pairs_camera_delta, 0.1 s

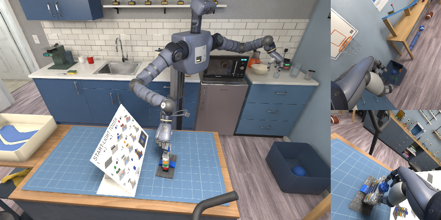R 8 199 870, 1 81 58, -19 57 -80, 27, tips 15 18 124, 15 76 125, 6 44 71, -10 41 63, -22 40 56. L 810 -297 1236, 1 82 57, -82 -32 48, 27, tips 15 -18 124, 15 -75 126, 6 -43 74, -10 -40 66, -21 -39 60. Base. Camera 819, -1 -82 -57

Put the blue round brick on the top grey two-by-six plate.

R: position x=+0 y=+0 z=+0 grip=-1 thumb thumb_x=+0 thumb_y=+0 thumb_z=+0 index index_x=+0 index_y=-1 index_z=+0 middle middle_x=+0 middle_y=+0 middle_z=+3 ring ring_x=+0 ring_y=+0 ring_z=+3 little little_x=+0 little_y=+0 little_z=+1 | L: position x=+0 y=+0 z=+0 thumb thumb_x=+0 thumb_y=+0 thumb_z=+0 index index_x=+0 index_y=+0 index_z=+0 middle middle_x=+0 middle_y=+0 middle_z=+0 ring ring_x=+0 ring_y=+0 ring_z=+0 little little_x=+0 little_y=+0 little_z=+0 | base forward=+0 left=+0 turn_left=+0.0
